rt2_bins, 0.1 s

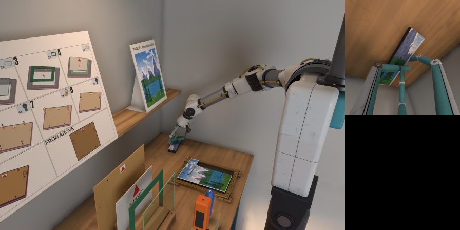R 688 -478 10, 37 6 -93, 87 33 37, 31, tips 0 20 183, 21 11 200, -21 10 199. Base. Camera -25 639 775, 50 -77 -40, -83 -56 3

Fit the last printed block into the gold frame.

0 119 125 128 127 134 128 205 128 130 127 128 128 128 128 128 128 128 128 128
